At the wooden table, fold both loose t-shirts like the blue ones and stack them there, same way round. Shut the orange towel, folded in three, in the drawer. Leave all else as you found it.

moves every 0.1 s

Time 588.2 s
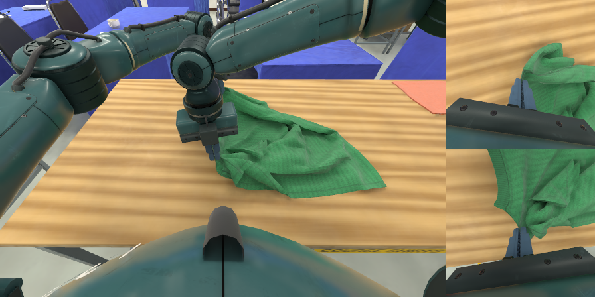C548 R493580321507600501599493512003e559501308 L498582394523593528587493452003e442530316 E500548

R507477496501501500500 L505478498501496498500e497484497
R507477496501501500500 L506478497501496498500
R507477496500502500500e508486491 L506477497501496498500
R507477496500502499500 L505478497501496498500
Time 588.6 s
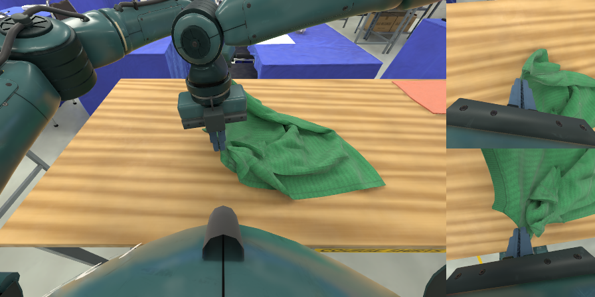C548 R496570319507600502599493510003e564495304 L500572393524592531590491457003e441523315 E500548

R507477496501502499500 L504478497501496498500
R506477495 L505478497501495498500
R506477495500501500500 L505477497501495498500
R507477496500502500500 L505478496501496498500
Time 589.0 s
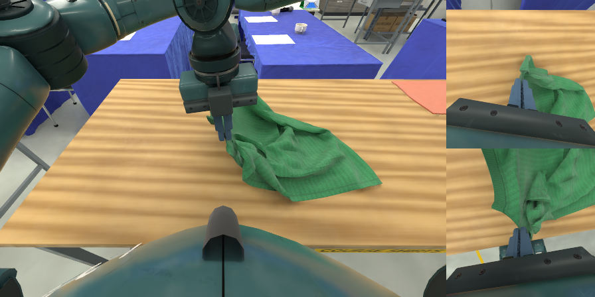C548 R499560317508600502599492508003e567490300 L502562391525590535592488464003e441518314 E500548

R507477496501502500500 L504478496502496498500
R506477495 L504478497502496498500
R506477495500501500500e506489489 L505477497501496497500
R506477495500502500500 L505478496501496497500
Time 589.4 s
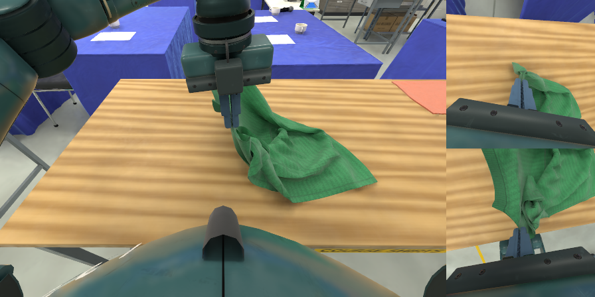C548 R502551315508600503600492506003e571486296 L504553390526589538594486468003e441514313 E500548

R506477494500502502500 L505478495500498496500
R506478494500501503500 L504478496500499495500
R506478494499501503500 L504478496500499495500e498490496
R506478493499501504500 L505478495500499495500e499489496
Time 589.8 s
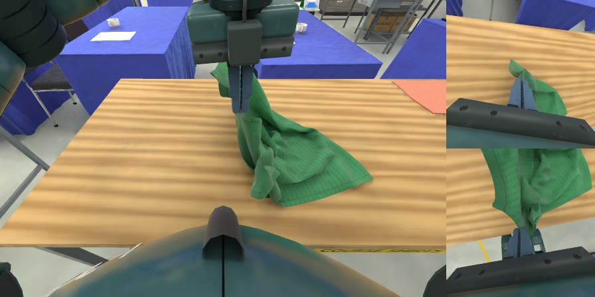C548 R504541312505600503600495504003e576484292 L506544388530587539594480471003e440510311 E500548

R506477493499501504500 L505478494500499494500
R506477493499501504500 L505478494500499494500
R505478493499501504500 L504478494500499495500
R506478493500501504500 L504478494500499495500
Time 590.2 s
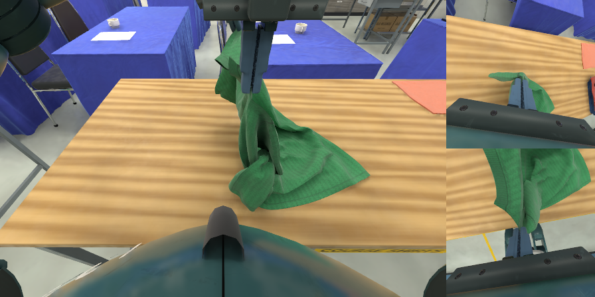C548 R507529309498600502600502502003e581482288 L508533386537584540592472473003e439506310 E500548

R505477492500501504500 L505478494500499494500
R505477493499501503500e508495490 L505478494499499494500
R505478494499501503500e507495490 L504478495499499495500
R506478494499501504500e507497491 L504478495500499495500
